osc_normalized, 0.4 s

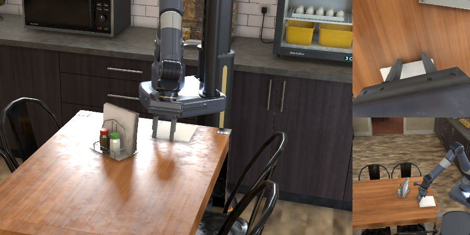R 295 478 18, 22 27 -94, 78 -63 0, 50. Camera 1037 2112 846, -40 -83 -39, -91 42 3

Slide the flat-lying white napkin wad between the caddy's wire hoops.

[-0.122, -0.237, 0.001, -0.009, 0.001, 0.014, 0.10]
